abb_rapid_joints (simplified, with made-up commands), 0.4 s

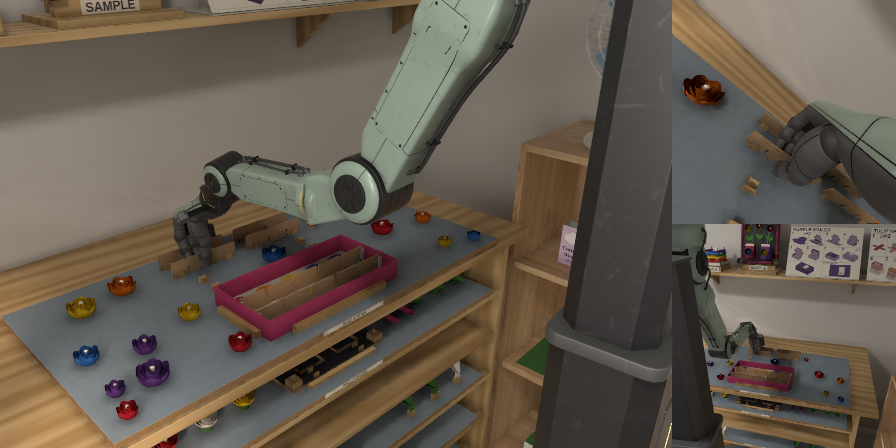R joints 2 22 64 -10 -46 8, 742 -33 893, 6 -9 -99, 99 -13 7, 20, tips 19 37 149, 31 75 150, 8 76 150, -13 48 80. Torso joints 824. Base. Camera -256 697 1506, 59 -70 -41, -77 -64 0
MoveAbsJ [1.8,21.8,64.1,-10.3,-45.5,8.5], v10, fine, tool0;
g_MoveTo 19.7;
Set_thumb [19.0,36.7,148.8];
Set_index [30.5,75.3,149.9];
Set_middle [7.8,75.7,150.1];
Set_ring [-13.4,48.1,79.5];
Set_torso [824.1];
Set_base [0.0,0.0,0.0];

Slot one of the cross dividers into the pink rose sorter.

MoveAbsJ [1.8,21.8,64.2,-10.3,-45.5,8.5], v10, fine, tool0;
g_MoveTo 8.5;
Set_thumb [19.0,42.7,148.8];
Set_index [30.5,70.0,149.9];
Set_middle [7.8,69.7,150.1];
Set_ring [-13.4,48.1,79.6];
Set_base [0.1,0.0,0.0];
